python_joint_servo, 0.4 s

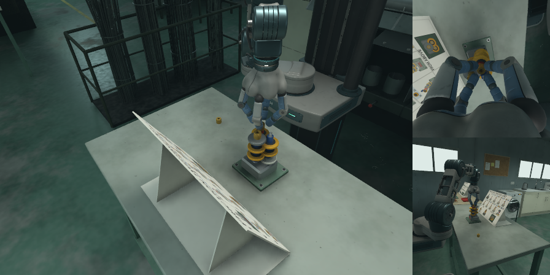R joints 59 -107 24 75 -1 81 -72, 432 178 1033, 0 0 -100, -51 86 0, 24, tips 0 -22 157, 22 0 157, 0 21 157, -21 0 157. Torso joints 569. Base. Camera 894 598 1503, -41 -64 -65, -80 59 -6
arm.servo_j([1.037, -1.873, 0.427, 1.304, -0.013, 1.406, -1.260])
arm.gripper.move(0.024)
arm.move_thumb(0.000, -0.022, 0.157)
arm.move_index(0.022, 0.000, 0.157)
arm.move_middle(0.000, 0.021, 0.157)
arm.move_ring(-0.021, 0.000, 0.157)
torso.move(0.569)
base.move(0.000, 0.000, 0.000)

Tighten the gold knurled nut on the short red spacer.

arm.servo_j([0.972, -1.824, 0.386, 1.372, 0.012, 1.382, -2.181])
arm.move_thumb(0.000, -0.021, 0.157)
arm.move_index(0.021, 0.000, 0.157)
